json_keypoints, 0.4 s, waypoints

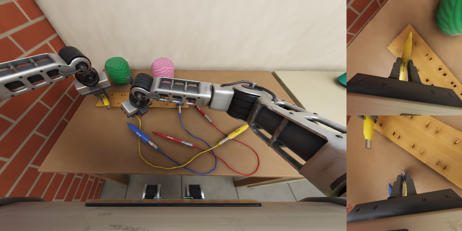R 424 173 36, 19 40 -90, 73 -67 -15, 11. L 502 326 63, 23 14 -96, 52 -85 0, 18. Base. Head 0 54. Camera 113 0 451, 59 0 -81, 0 -100 0
{"right": {"points": [401.1, 124.9, 143.1, 412.4, 183.6, 37.9, 435.0, 162.9, 33.3]}, "left": {"points": [474.7, 309.5, 178.4, 511.8, 309.7, 62.6, 491.8, 342.4, 62.6]}, "base": [0.0, 0.0, 0.000], "head": [0.000, 0.944]}

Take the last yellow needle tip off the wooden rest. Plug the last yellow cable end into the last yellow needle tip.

{"right": {"points": [424.0, 112.3, 140.8, 415.7, 172.5, 36.8, 433.5, 164.4, 32.7]}, "left": {"points": [456.7, 291.9, 171.9, 484.3, 309.6, 56.0, 469.1, 322.5, 56.1]}}
